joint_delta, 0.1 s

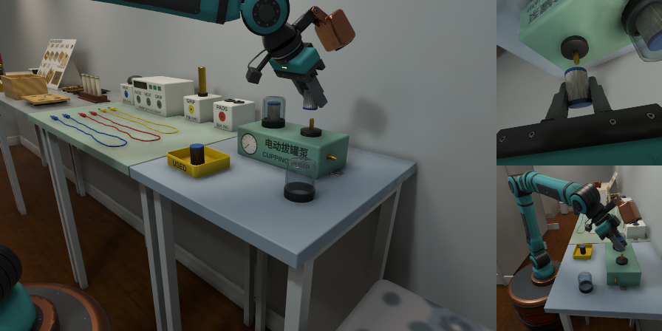R joints 47 2 96 18 46 -29, 612 -511 155, 56 -26 -79, 43 90 0, 31. Camera -52 -805 275, 76 54 -36, 58 -81 1

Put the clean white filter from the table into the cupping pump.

R494510506503481496496
